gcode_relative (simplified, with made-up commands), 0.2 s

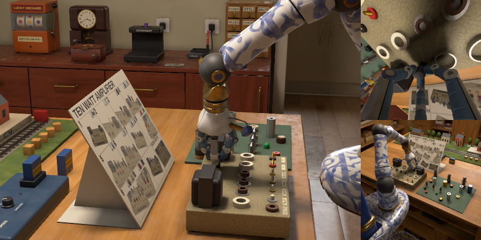R 495 112 88, 1 -30 -95, 85 51 -15, 17, tips 0 -18 146, 13 7 144, -15 8 147. Base. Camera 341 1435 594, 17 -94 -30, -98 -18 0

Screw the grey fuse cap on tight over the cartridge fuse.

G91 G1 X-0.8 Y0.5 Z-0.2 A1.8 B-7.0 C-22.6 S1.9
M100 (thumb) 0.0 0.9 -1.2
M100 (index) 1.3 0.4 0.6
